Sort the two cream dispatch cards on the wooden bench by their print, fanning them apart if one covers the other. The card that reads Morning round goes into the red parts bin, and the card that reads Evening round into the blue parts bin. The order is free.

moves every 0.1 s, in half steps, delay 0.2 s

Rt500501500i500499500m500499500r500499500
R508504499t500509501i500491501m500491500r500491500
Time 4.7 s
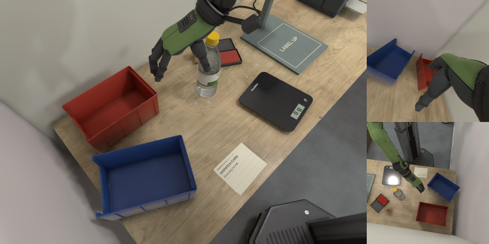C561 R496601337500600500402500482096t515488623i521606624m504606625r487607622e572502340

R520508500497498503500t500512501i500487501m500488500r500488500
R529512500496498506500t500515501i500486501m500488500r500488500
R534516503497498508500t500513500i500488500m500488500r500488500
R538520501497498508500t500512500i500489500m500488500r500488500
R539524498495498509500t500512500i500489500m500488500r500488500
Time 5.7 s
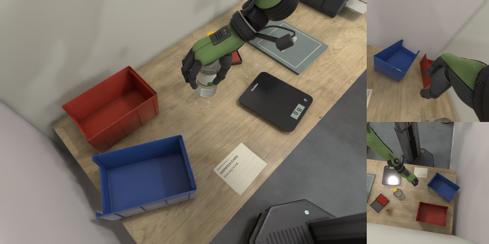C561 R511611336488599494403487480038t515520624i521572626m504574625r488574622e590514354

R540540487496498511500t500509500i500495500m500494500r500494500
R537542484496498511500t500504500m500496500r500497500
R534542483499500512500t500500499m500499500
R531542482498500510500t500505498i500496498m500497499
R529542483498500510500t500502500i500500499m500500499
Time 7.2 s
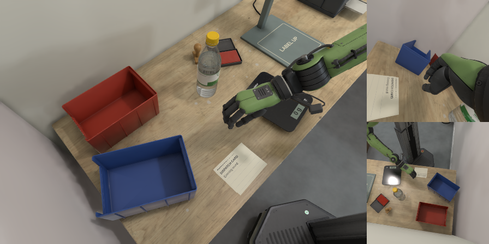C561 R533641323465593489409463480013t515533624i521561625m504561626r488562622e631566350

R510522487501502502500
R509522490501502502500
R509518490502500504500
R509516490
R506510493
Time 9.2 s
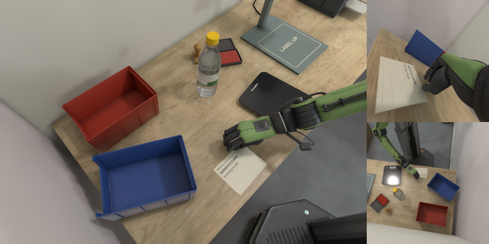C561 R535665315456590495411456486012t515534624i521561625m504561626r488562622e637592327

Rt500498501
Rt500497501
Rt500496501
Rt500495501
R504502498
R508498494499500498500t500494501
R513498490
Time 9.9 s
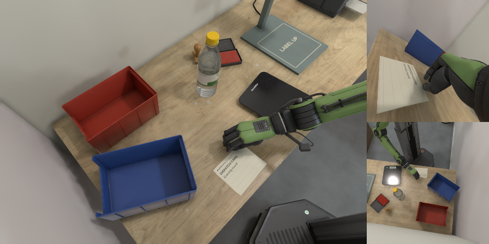C561 R534665315456590495411456486010t515535624i521561625m504561626r488562622e637592326

R516498486499498498500
R519500483
R522500480499498498500
R523500477499498498500t501497501
R524500476499498498500
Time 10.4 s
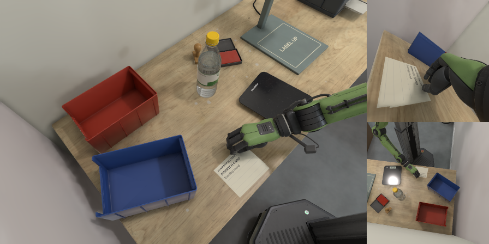C561 R538665312458590494411457485014t514532624i521561625m504561626r488562622e640592326

R525502478497498499500
R525502478498498501500
R523500479500498500500
R522500480499498498500
R519500483
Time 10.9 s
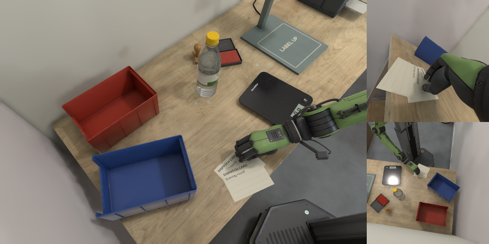C561 R544665306459591492411458484013t515533624i521561625m504561626r488562622e645591325

R514502487
R509502491
R505500496
Rt502497501
hold
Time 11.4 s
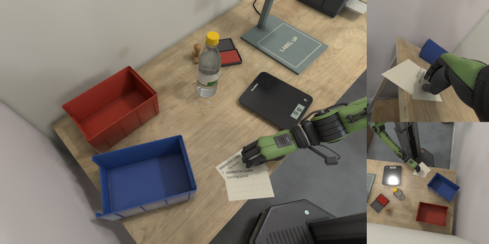C561 R548665302460591491410459483013t514533624i521561625m504561626r488562622e648591323

hold
R500494504500500500500t502489500i500507500m500507500r500507500
R500488509500498500500t502485500i500509500m500509500r500509500
R499480512t500489499
R500474511498496501500t499498500
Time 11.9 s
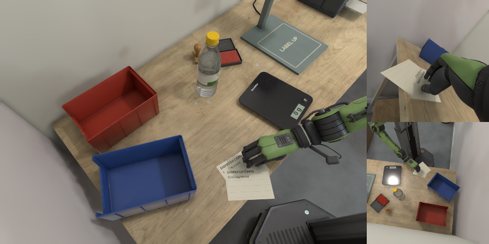C561 R548664302461591490410460482022t516527625i521564625m504564626r487565622e648591324

R506478499495494504500t499503500
R515484485494490511500t499504500
R527488473492488517500
R536492469489486520500
R544496465489488525500
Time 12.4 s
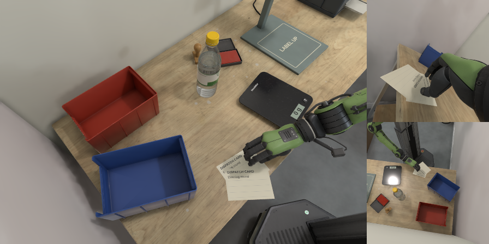C561 R550659302457589484414454478032t515523625i521570625m504570626r487571622e649586329

R549500467489490529500
R552504470488494532500
R552512475490498533500
R546518480492502532500
R536522482492506532500
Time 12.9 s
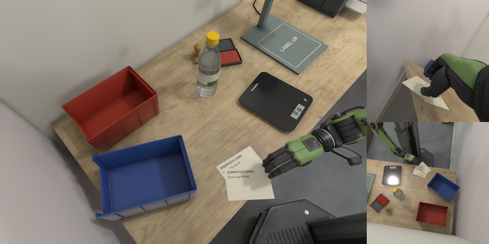C561 R562659292438573471431432476031t515524624i521570625m504570626r487571622e657589321

R523526483493508529500
R511528484494510527500
R496524486494508522500
R484520489495508518500
R474516492496506515500e436522463
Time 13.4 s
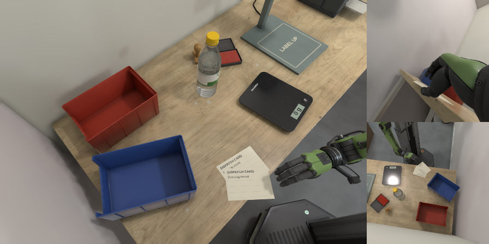C561 R568665287419551471451414484031t515524624i521570625m504570626r487571622e654598306

R471512493499506512500e435518472
R469510494499504507500
R472508495498504505500
R474504496498502505500
R479502496499502503500
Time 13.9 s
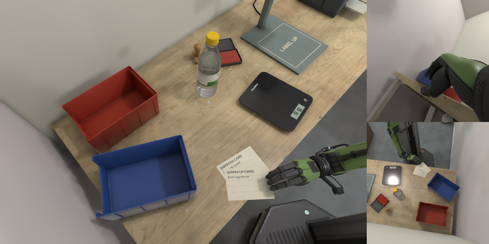C561 R561668285412541475461409489031t515524624i521570625m504570626r487571622e638605297

R488502497
R496500500
hold
hold
Rt500504500i500496500m500495500r500495500
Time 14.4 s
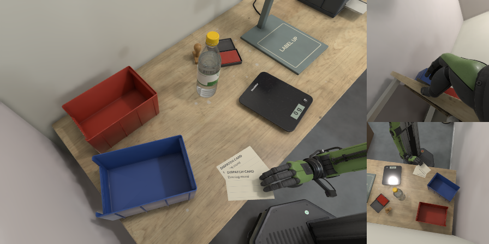C561 R557668285411539475462408490031t515524624i521570625m504570626r487571622e631606295

Rt500505500i500495500m500494500r500494500
Rt500505500i500495500m500494500r500494500
Rt500505500i500495500m500494500r500494500
Rt500504500i500495500m500494500r500494500
Rt500504500i500495500m500494500r500494500
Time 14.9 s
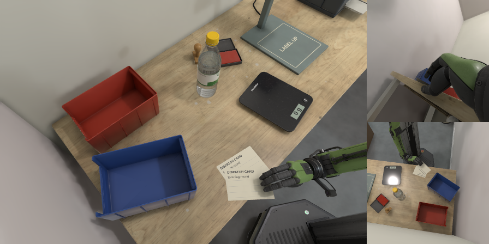C561 R557668285411539475462408490020t515529624i521565625m504563626r488564622e631606295

Rt500504500i500494500m500494500r500494500
Rt499505500i500494500m500494500r500494500
Rt499505500i500494500m500494500r500494500
Rt500505500i500494500r500495499
Rt500505500i500495500
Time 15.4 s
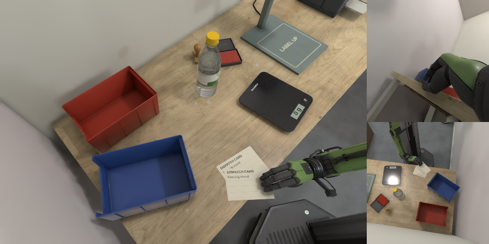C561 R557668285411539475462408490005t515535625i521556626m504554626r487555622e631606295

Rt500502499i500498499m500498499r500496500
Rt500505498i500497498m500496498r500496500
Rt501509496i499495497m500495497
Rt502512496i500498498
Rt502512496i500499499
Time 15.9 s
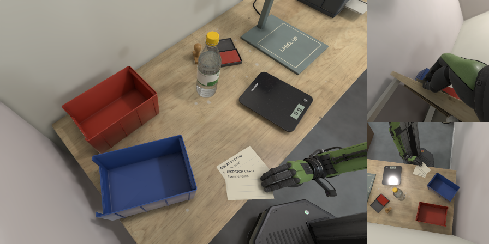C561 R557668285411539475462408490000t515538624i521549625m504551626r487549622e631606295

R501490502499498503500t502513496i500498499m501495498r501498499
R501478502500496504500
R498466501500494504500
R493458499499494503500
R480458494500494496500
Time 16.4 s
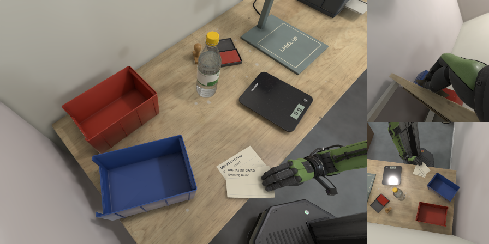C561 R557665285411537474465407489000t514539624i521548625m504550625r488547621e634606296

R467458490501494488500
R460456489503494481500
R459452487504496479500
R459450485506496478500
R460450485505498476500
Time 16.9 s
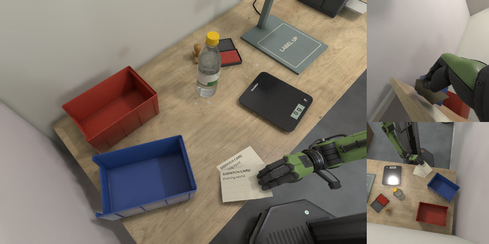C561 R549654283417546469456411486000t514539624i521548625m504549625r488547621e646601304

R462450484505498476500
R463450486505500476500
R463450486505502476500
R465446485506504478500
R466444487506506478500
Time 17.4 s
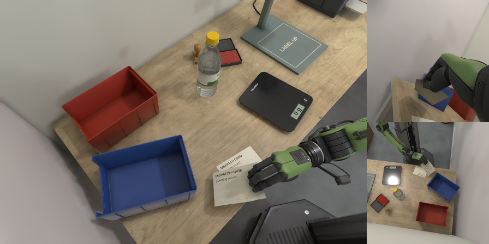C561 R540641279430565470438424481000t514539624i521548625m504549625r488547621e650595313

R466442491506508478500
R464440494505510481500
R464436494503514483500
R462432497502516484500
R457428502501520487500
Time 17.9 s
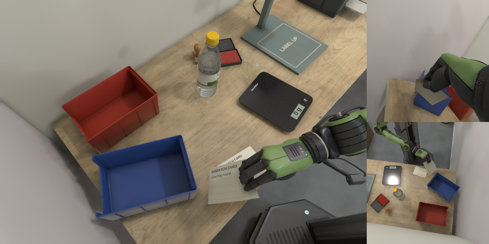C561 R531625277443579478423439484000t514539624i521548625m504549625r488547621e645593320

R444428507500524489500
R432430510499526492500
R419442514495528493500
R408456519493526494500
R400472520493524494500
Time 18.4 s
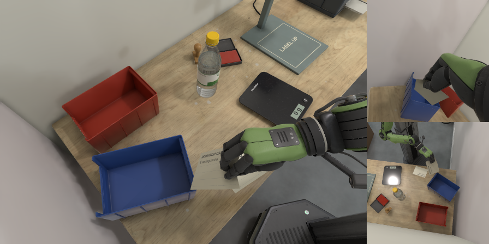C561 R517606279448585488415448501000t515539624i521548625m504549625r488547621e629597319

R398482521491520495500
R400490522491518495500
R403498523491516495500
R409506523491514495500
R417510521491512495500
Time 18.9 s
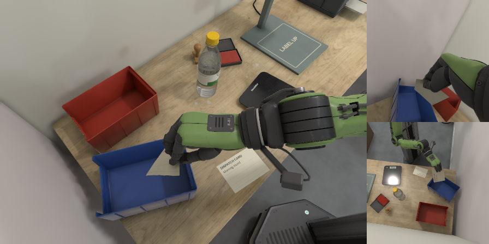C561 R490601285451587491414454522000t515539624i521548625m504549625r488547621e602600307

R427514519492510497500
R435516516492508497500
R446518515494508496500
R455514513494506496500
R475508507
